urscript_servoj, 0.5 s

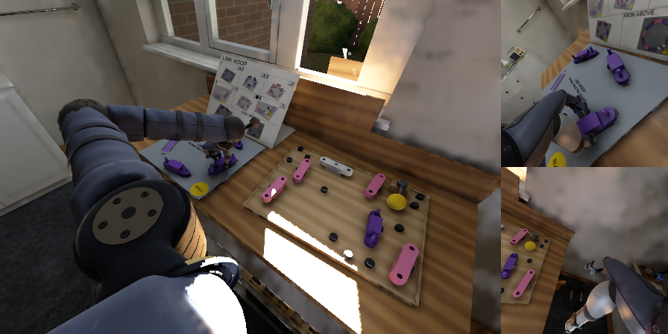R joints 111 36 -79 111 79 -96 74, 500 -97 1061, 0 0 -100, 100 0 0, 96, tips 15 -12 123, 21 106 124, 4 106 125, -13 107 122, -28 104 102. L joints 94 99 -111 113 48 -89 116, 332 602 770, 0 0 -100, 11 -99 0, 36, tips 15 -20 124, 24 -71 126, 6 -70 125, -11 -43 56, -22 -42 51. Torso joints 565. Head 56 43. Camera 97 69 1281, 41 60 -69, 83 -56 0
servoj([1.9378, 0.6267, -1.3747, 1.9445, 1.3725, -1.6800, 1.2857]) # right
rq_move(0) # right
set_thumb([0.015, -0.012, 0.123]) # right
set_index([0.021, 0.106, 0.124]) # right
set_middle([0.004, 0.106, 0.125]) # right
set_ring([-0.013, 0.107, 0.122]) # right
set_little([-0.028, 0.104, 0.102]) # right
servoj([1.6324, 1.7346, -1.9455, 1.9714, 0.8400, -1.5475, 2.0307]) # left
rq_move(161) # left
set_thumb([0.015, -0.020, 0.124]) # left
set_index([0.024, -0.071, 0.126]) # left
set_middle([0.006, -0.070, 0.125]) # left
set_ring([-0.011, -0.043, 0.056]) # left
set_little([-0.022, -0.042, 0.051]) # left
set_torso([0.565])
set_head([0.9736, 0.7543])

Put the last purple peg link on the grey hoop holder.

servoj([1.9365, 0.6265, -1.3756, 1.9420, 1.3716, -1.6786, 1.2836]) # right
servoj([1.6690, 1.6165, -1.8450, 1.9967, 0.9373, -1.7357, 2.0907]) # left
rq_move(89) # left
set_thumb([0.015, -0.007, 0.124]) # left
set_index([0.024, -0.085, 0.125]) # left
set_middle([0.006, -0.086, 0.125]) # left
set_ring([-0.010, -0.040, 0.061]) # left
set_little([-0.021, -0.039, 0.055]) # left
set_head([0.9706, 0.7551])
